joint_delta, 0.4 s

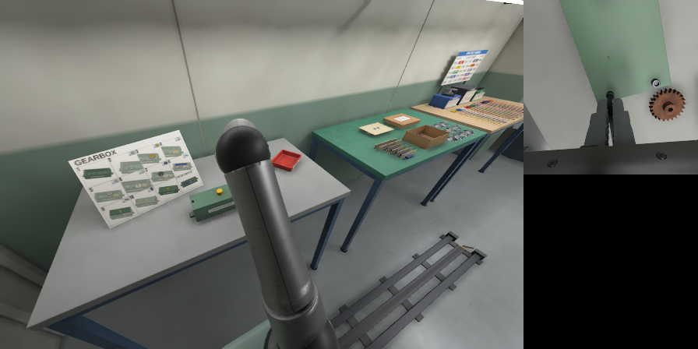R joints -7 34 -27 89 17 61 78, 591 -110 108, 0 0 -100, 98 -20 0, 5. Torso joints 487. Base. Camera 9 112 651, 70 -35 -62, -45 -90 0

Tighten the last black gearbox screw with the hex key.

R487502481502511504582495 B500500500
